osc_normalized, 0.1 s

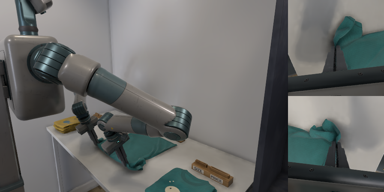R 367 -154 41, 34 0 -94, -94 -1 -34, 4. L 365 148 41, 33 0 -94, 94 0 33, 4. Base. Camera -114 -859 582, 64 73 -22, 75 -66 -2

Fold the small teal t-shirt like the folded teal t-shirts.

[-0.019, -0.001, -0.026, 0.000, 0.000, 0.000, 0.98, -0.022, -0.003, -0.026, 0.000, 0.000, 0.000, 0.99, 0.000, 0.000, 0.000]
